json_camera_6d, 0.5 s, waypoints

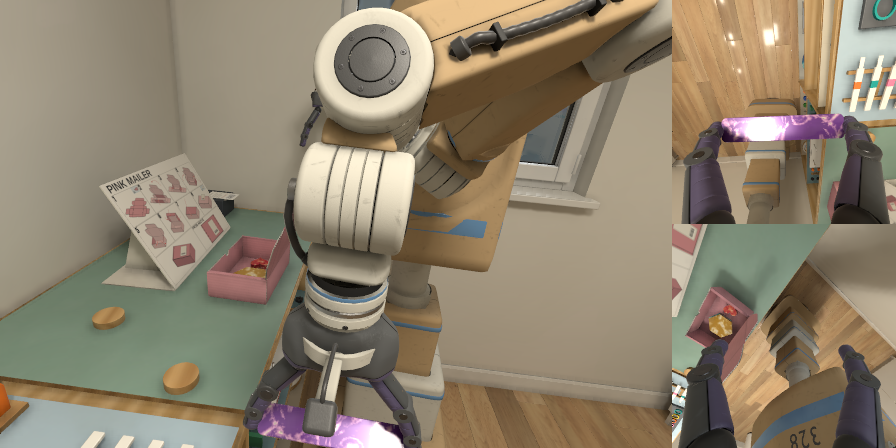R -31 -247 1021, -6 94 35, 86 -13 50, 126, tips 0 -75 146, 0 74 147. L -6 194 322, -8 90 43, -99 -13 9, 126, tips 0 75 146, 0 -78 145. Base. Camera 530, 8 -92 -37
{"right": {"position": [-0.031, -0.247, 1.021], "rotation": [-0.513, -0.327, 0.794, 0.856, -0.129, 0.500], "gripper": 0.126, "thumb": [0.000, -0.075, 0.146], "index": [0.000, 0.074, 0.147]}, "left": {"position": [-0.006, 0.194, 0.322], "rotation": [-0.135, 0.423, -0.896, -0.988, -0.129, 0.088], "gripper": 0.126, "thumb": [0.000, 0.075, 0.146], "index": [0.000, -0.078, 0.145]}, "base": [0.000, 0.000, 0.000]}

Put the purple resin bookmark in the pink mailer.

{"right": {"position": [-0.031, -0.247, 1.022], "rotation": [-0.513, -0.326, 0.794, 0.856, -0.128, 0.500], "gripper": 0.126, "thumb": [0.000, -0.075, 0.146], "index": [0.000, 0.074, 0.147]}, "left": {"position": [-0.005, 0.193, 0.323], "rotation": [-0.136, 0.421, -0.897, -0.988, -0.127, 0.090], "gripper": 0.121, "thumb": [0.000, 0.061, 0.150], "index": [0.000, -0.055, 0.152]}, "base": [0.001, 0.002, 0.021]}
